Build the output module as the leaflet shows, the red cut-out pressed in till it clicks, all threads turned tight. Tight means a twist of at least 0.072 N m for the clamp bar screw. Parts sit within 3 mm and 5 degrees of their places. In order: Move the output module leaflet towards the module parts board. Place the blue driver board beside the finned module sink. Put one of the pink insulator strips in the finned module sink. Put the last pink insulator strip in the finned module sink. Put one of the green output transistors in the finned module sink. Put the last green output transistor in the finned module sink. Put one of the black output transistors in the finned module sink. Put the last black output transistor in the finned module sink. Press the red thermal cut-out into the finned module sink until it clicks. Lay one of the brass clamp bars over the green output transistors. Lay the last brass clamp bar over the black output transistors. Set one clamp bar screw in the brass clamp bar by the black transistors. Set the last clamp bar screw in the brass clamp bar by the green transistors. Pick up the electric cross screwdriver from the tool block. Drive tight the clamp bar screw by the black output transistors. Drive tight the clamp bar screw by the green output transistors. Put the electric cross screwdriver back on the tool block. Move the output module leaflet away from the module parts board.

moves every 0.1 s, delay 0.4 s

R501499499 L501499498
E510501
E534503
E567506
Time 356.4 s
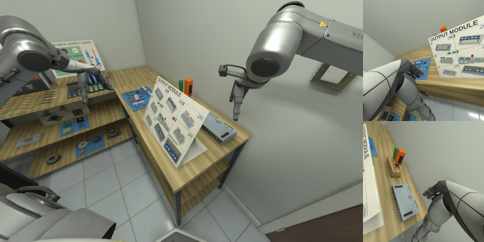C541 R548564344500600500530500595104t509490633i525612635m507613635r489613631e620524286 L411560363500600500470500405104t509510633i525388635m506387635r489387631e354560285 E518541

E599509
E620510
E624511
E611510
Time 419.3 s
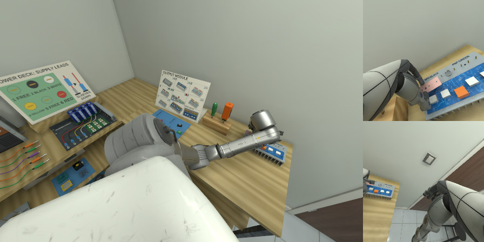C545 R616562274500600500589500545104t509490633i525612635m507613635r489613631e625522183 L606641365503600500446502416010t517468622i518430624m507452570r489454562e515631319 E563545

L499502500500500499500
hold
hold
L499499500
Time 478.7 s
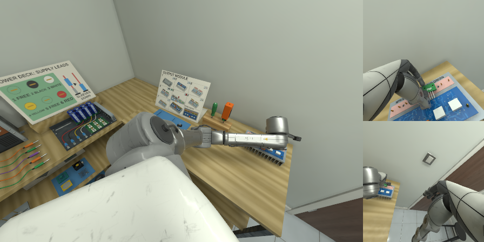C545 R616562274500600500589500545104t509490633i525612635m507613635r489613631e625522183 L630645356515599493440504420006t517465622i518434624m507452567r489453560e520616339 E563545

L497498499494498493500t501489496
L498499500496498495500t501489496
L499501499t501489496
L499501499500500499500t501489496
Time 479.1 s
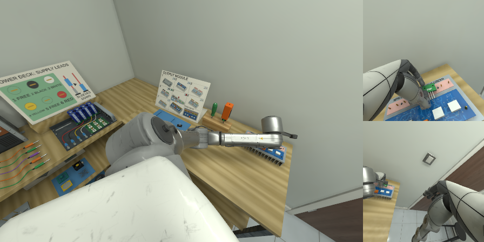C545 R616562274500600500589500545104t509490633i525612635m507613635r489613631e625522183 L630646355524596487443503418006t517465622i518434624m507452567r489453560e516618339 E563545

L499502499t501489496
L499502499t501489496
L499502499t501489496
L499502499t501489496
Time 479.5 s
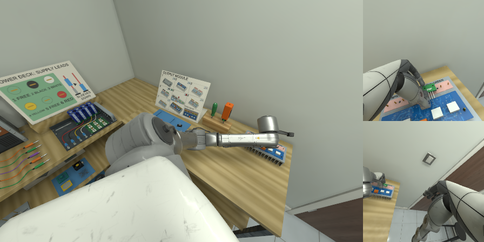C545 R616562274500600500589500545104t509490633i525612635m507613635r489613631e625522183 L630646355530594482444502417006t517465622i518434624m507452567r489453560e514620338 E563545

L499502500t501489496
L499502500t501489496i502511495
L499502499t501489496
L499502499t501489496
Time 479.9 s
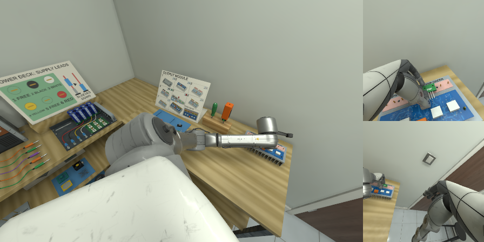C545 R616562274500600500589500545104t509490633i525612635m507613635r489613631e625522183 L630647355530594482444502417006t517465622i518434624m507452567r489453560e513621338 E563545

L499502499t501489496
L499502499t501489496
L499502499t501489496
L499501500t501489496
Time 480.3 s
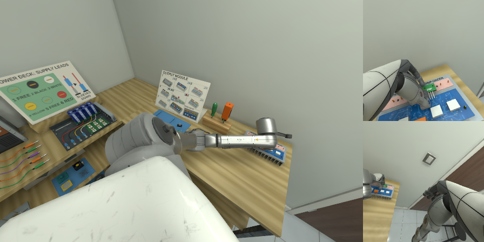C545 R616562274500600500589500545104t509490633i525612635m507613635r489613631e625522183 L630648355530594482444502417006t517465622i518434624m507452567r489453560e513621337 E563545

Lt501489496
Lt501489496
Lt501489496
Lt501489496
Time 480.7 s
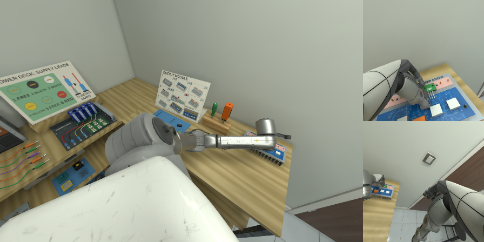C545 R616562274500600500589500545104t509490633i525612635m507613635r489613631e625522183 L630650355530594482444502417006t517465622i518434624m507452567r489453560e513622337 E563545

Lt500495499i501505498
Lt500501500i500499500
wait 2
Lt500503500i500497500m500501503r500501503
Lt499506500i499494500m500502507r500501505
Lt499507500i499493500m500502508r500501506
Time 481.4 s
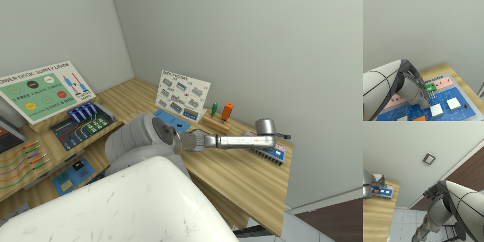C545 R616562274500600500589500545104t509490633i525612635m507613635r489613631e625522183 L630650355530594482444502417006t517465622i518434624m507452567r489453560e512622337 E563545

Lm500500507r500501506
Lm500499506r500502505
Lr500502504
hold
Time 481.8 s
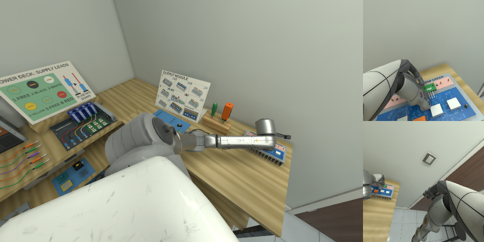C545 R616562274500600500589500545104t509490633i525612635m507613635r489613631e625522183 L630650355530594482444502417011t517468622i518430624m507453571r489454563e512622337 E563545

hold
hold
hold
L499492499
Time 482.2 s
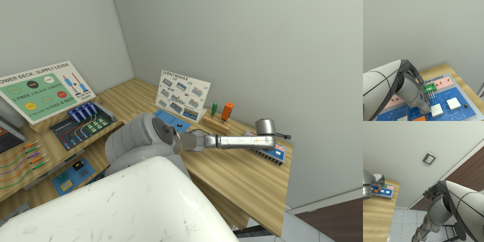C545 R616562274500600500589500545104t509490633i525612635m507613635r489613631e625522183 L630650355530594482444502417018t516473622i517425624m507453579r489456570e512622337 E563545

L498481499500499500500
L486477495501495501500
L468481487501489502500e489508497
L455488482501485503500e482515492
L449494481502483504500e480518487
L447498482501483504500e480518485
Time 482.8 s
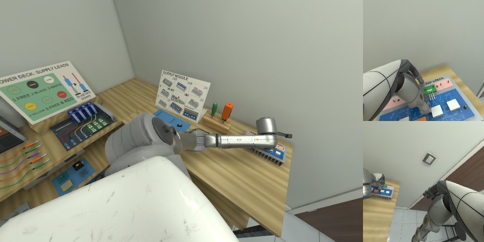C545 R616562274500600500589500545104t509490633i525612635m507613635r489613631e625522183 L629646355530594483445503417018t516473622i517425624m507453580r489456571e513621338 E563545

L446499486501483505500e479516485
L445500491501483505500e479514487
L445500497501483505500e479512489
L445501503500483505500e478510491
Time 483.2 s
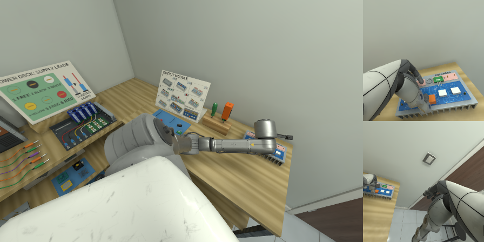C545 R616562274500600500589500545104t509490633i525612635m507613635r489613631e625522183 L613640349530595491462503407018t516473622i517425624m507453580r489456571e505627334 E563545

L446500507500483505500e478508492
L447500511500483505500e485517470
L448500515500482505500e495525443
L447500517500482505500e501521438
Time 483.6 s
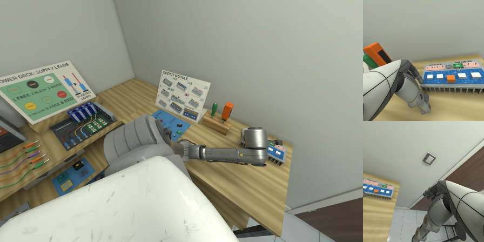C545 R616562275500600500589500545104t509490633i525612635m507613635r489613631e625522183 L589640346526596499487503401018t516473622i517425624m507453580r489456571e494634329 E563545

L447501518500482506500e503513451
L448501521500482506500e504508464
L449501523500482505500e505505475
L449501523499482505500e505503482
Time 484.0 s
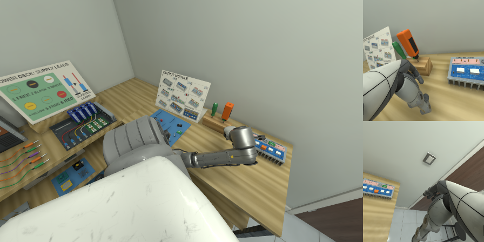C545 R616562275500600500589500545104t509490633i525612635m507613635r489613631e626522183 L567640351521598505512502401018t516473622i517425624m507453580r489456571e487641315 E563545

L449500523499483505500e506501488
L450499523499483505500e507499494
L450500523499482504500e507499499
L450500524499482504500e507499504
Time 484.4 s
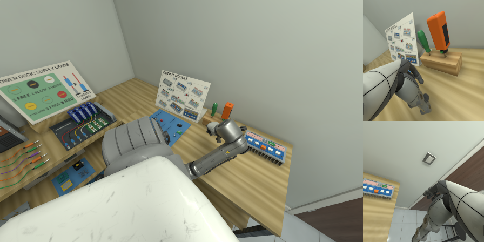C545 R616562275500600500589500545104t509490633i525612635m507613635r489613631e626522183 L544640361513599507537502407018t516473622i517425624m507453580r489456571e488645299 E563545

L449501524498483504500e506498508
L451506523498483504500e500498511
L453512522498483504500
L462518518498485504500
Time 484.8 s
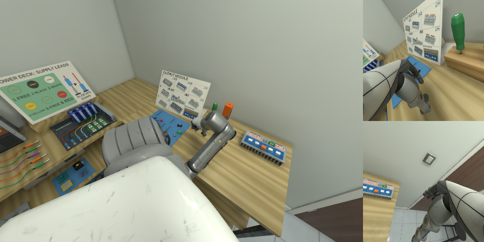C545 R616562275500600500589500545104t509490633i525612635m507613635r489613631e626522183 L523641371506600507559502419018t516473622i517425624m507453580r489456571e490645295 E563545

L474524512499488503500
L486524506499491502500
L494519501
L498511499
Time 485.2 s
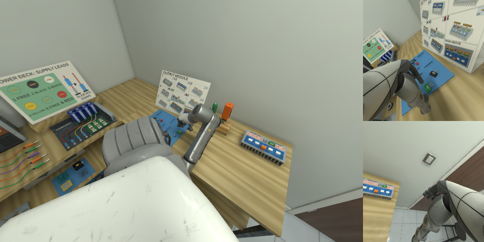C545 R616562275500600500589500545104t509490633i525612635m507613635r489613631e626522183 L502643381500600504577502436018t516473622i517425624m507453580r489456571e490645299 E563545

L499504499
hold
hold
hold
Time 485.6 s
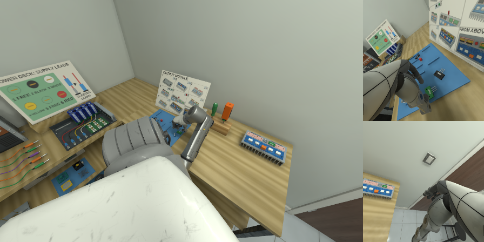C545 R616562275500600500589500545104t509490633i525612635m507613635r489613631e626522183 L495653384497600501585503447018t516473622i517425624m507453580r489456571e488645299 E563545

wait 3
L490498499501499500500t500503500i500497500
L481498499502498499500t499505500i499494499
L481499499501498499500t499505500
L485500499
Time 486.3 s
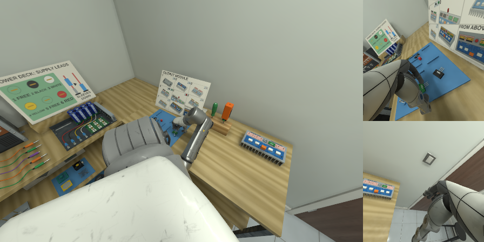C545 R616562275500600500589500545104t509490633i525612635m507613635r489613631e626522183 L495654384497600501585503447018t516473622i517425624m507453580r489456571e488645298 E563545

L491500499
hold
hold
hold
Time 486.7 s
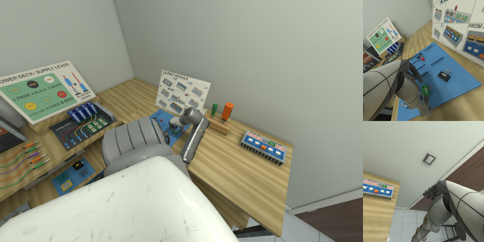C545 R616562275500600500589500545104t509490633i525612635m507613635r489613631e626522183 L489654384498600503586503449025t515478622i517420623m507453580r489456571e485646297 E563545

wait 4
L500507500500501499500e496501498
L499514501
L498514500501501499500
L499511499
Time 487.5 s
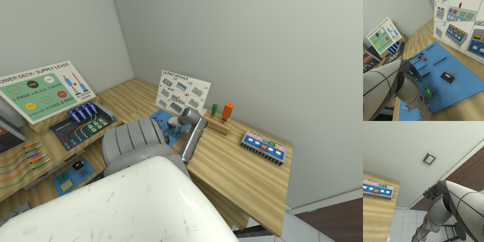C545 R616562275500600500589500545104t509490633i525612635m507613635r489613631e626522183 L487654384498600503586503449027t515479622i517419623m507453580r489456571e484646297 E563545

L500506499
hold
hold
L499500500
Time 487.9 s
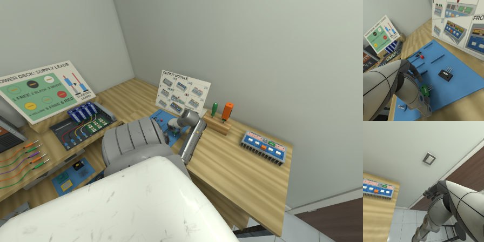C545 R616562275500600500589500545104t509490633i525612635m507613635r489613631e626522183 L487659385499600503585503448027t515479622i517419623m507453580r489456571e482646295 E563545

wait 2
L500500499t500498500i500501500
Lt501495500i501504500
Lt501495500
L499500500i501504500
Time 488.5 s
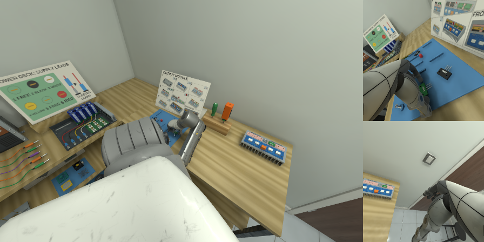C545 R616562275500600500589500545104t509490633i525612635m507613635r489613631e626522183 L487661385499600503585502447027t515479622i517419623m507453580r489456571e482647294 E563545

Lt501496500i500504500
Li500504500
Lt500499500i500501500
Lt500497499i500502499
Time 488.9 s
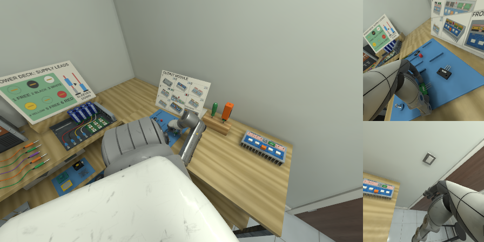C545 R616562275500600500589500545104t509490633i525612635m507613635r489613631e626522183 L487661385499600503585502447022t515475622i518423623m507453580r489456571e482647294 E563545

Lt500496499i500504499m500500497r500500498
Lt500495499r500500497
Lt500496500m500500497r500500497
Lt500495500i501504499m500500497r500499497
Lt500495500
L499499499t500495499m500500498r500499498
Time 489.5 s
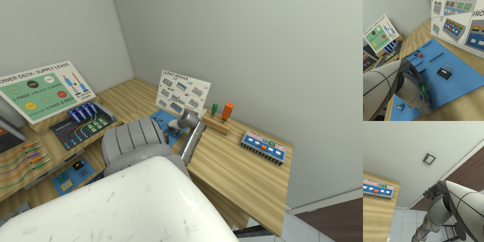C545 R616562275500600500589500545104t509490633i525612635m507613635r489613631e626522183 L487661385499600503585503447019t516474621i517426623m507453579r489456570e482647294 E563545

L499495499
L499491499
L500488500t500495499i500505499
L500486499
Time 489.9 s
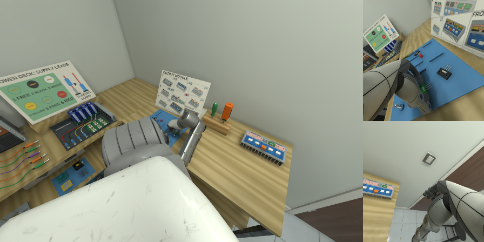C545 R616562275500600500589500545104t509490633i525612635m507613635r489613631e626522183 L487661385499600503585503447018t516473622i518426623m507453575r489456566e482647294 E563545

L500482499500505500500t500494499i501507498m500500498r500500498
L502478498500510500500t500492498i501508497m500500497
L508475497500514500500t500491498i501509497r500499498
L514474496501516499500t500490498i501510497m500499498r500499498
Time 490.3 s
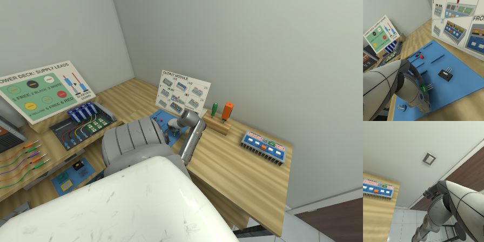C545 R616562275500600500589500545104t509490633i525612635m507613635r489613631e626522183 L487658385499600503585503447017t516472622i518427623m507453574r489455565e482646295 E563545

L520478494501518499500t501490498m500499498r500499498e497499504
L525483492500518499500t501490497i502510496m500499498r500499498e498500503
L529488491500518499500t500490497m500500498
L531491491501518499500t500490497
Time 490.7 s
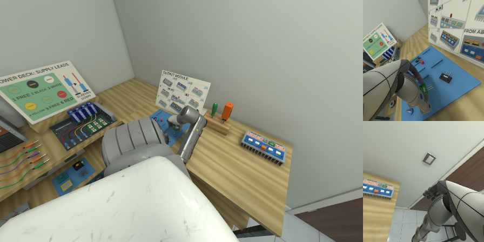C545 R616562275500600500589500545104t509490633i525612635m507613635r489613631e626522183 L489649384499600504577503437017t516472622i517427623m507453571r489455563e481646298 E563545

L531495491501519499500t500490497m500500499r500500499
L531498492500519499500t500490497
L531499491500518499500t500490497
L532499491500518498500t500490497
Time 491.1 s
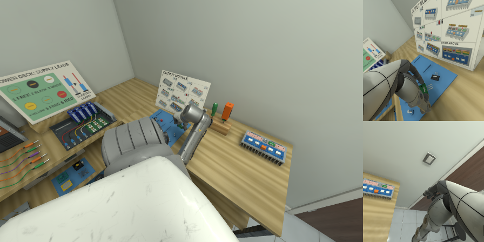C545 R616562275500600500589500545104t509490633i525612635m507613635r489613631e626522183 L499642381501600504558503418017t516472622i518427624m507452569r489453561e481646298 E563545

L532499491500519498500t500490497
L531499491500519498500t500490497e499500502
L530499491500518498500t500490497
L531498492500518498500t500490497
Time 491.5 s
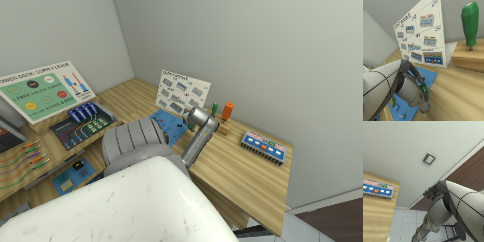C545 R616562275500600500589500545104t509490633i525612635m507613635r489613631e626522183 L513640378503600504533503406017t516472622i518427624m507452568r489453560e482646297 E563545

L532498492500518498500t500490497e492498514
L531499492500518499500t500490497e481496526
L530499492500519499500t500490497e482495527
L530499492500519498500t500490497e493496520
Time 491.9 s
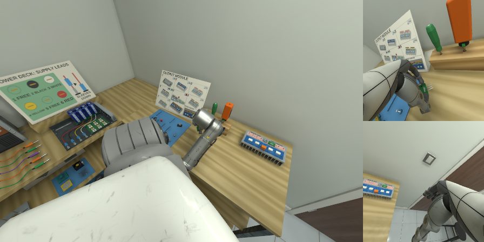C545 R616562275500600500589500545104t509490633i525612635m507613635r489613631e626522183 L527640374506600503505503400017t516472622i518427624m507452568r489453560e482646297 E563545

L531499491499518498500t500490497e502497513
L532499491499518498500t500490497
L532498492500519498500t500490497
L531499492500518498500t500490497
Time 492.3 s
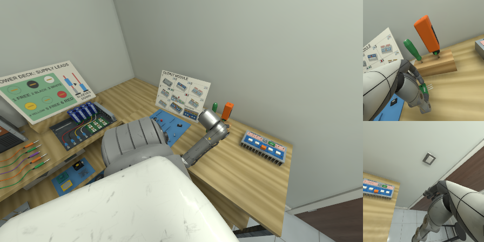C545 R616562275500600500589500545104t509490633i525612635m507613635r489613631e626522183 L541640371507600501478503403017t516472622i518427624m507452568r489453560e477645305 E563545

L531498492499518498500t500490497
L531499492499518499500t500490497
L531499492500518499500t500490497
L531499492499519498500t500490497
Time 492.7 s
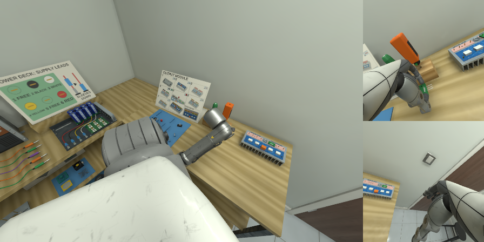C545 R616562275500600500589500545104t509490633i525612635m507613635r489613631e626522183 L555640367508600499452503412017t516472622i518427624m507452568r489453560e478643311 E563545

L532498492499519498500t500490497
L532498493499518499500t500490497
L532498493499518499500t500490497
L532498492499518498500t500490497
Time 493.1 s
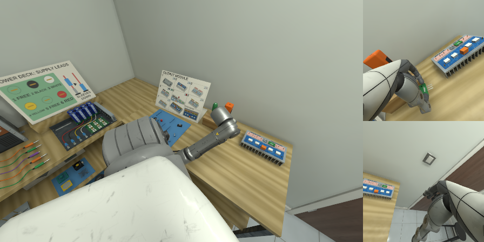C545 R616562275500600500589500545104t509490633i525612635m507613635r489613631e626522183 L569640364508600496430503429017t516472622i518427624m507452568r489453560e483641316 E563545

L531498492499518498500t500490497
L531498492500518499500t500490497
L532498492500518499500t500490497
L532499492499518499500t500490497
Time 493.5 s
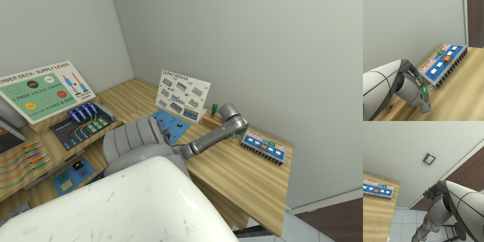C545 R616562275500600500589500545104t509490633i525612635m507613635r489613631e626522183 L583640360507599492413502451017t516472622i518427624m507452568r489453560e490637323 E563545

L532499493499518499500t500490497
L532498492499518499500t500490497
L532498492499518499500t500490497
L532498492499518499500t500490497
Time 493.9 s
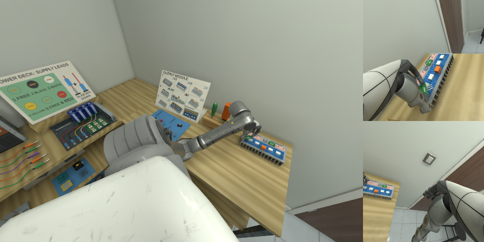C545 R616562275500600500589500545104t509490633i525612635m507613635r489613631e626522183 L597640356506599490403503477017t516472622i518427624m507452568r489453560e498632330 E563545

L532498492499518499500t500490497
L532498492499518499500t500490497
L532498492499518500500t500490497
L532498492499518500500t500490497
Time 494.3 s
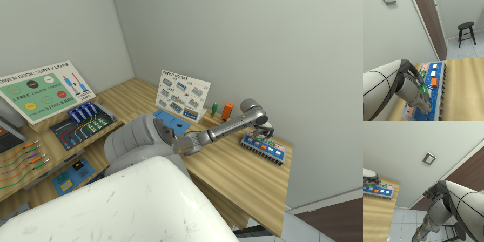C545 R616562274500600500589500545104t509490633i525612635m507613635r489613631e625522183 L611640353502599487400503504017t516472622i518427624m507452568r489453560e509624336 E563545

L531499492499518499500t500490497
L530501492500517499500t500490497
L527502492500515499500t500490497
L521503493500512500500t500490497
